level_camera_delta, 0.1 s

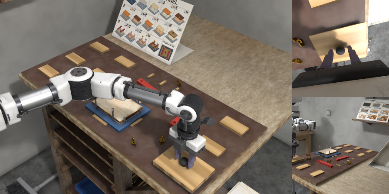R 129 890 766, -1 100 0, 71 1 -71, 44. Base. Camera 1837, 0 63 77, 100 0 0

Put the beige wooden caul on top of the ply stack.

R500508500500500500500 B500500500
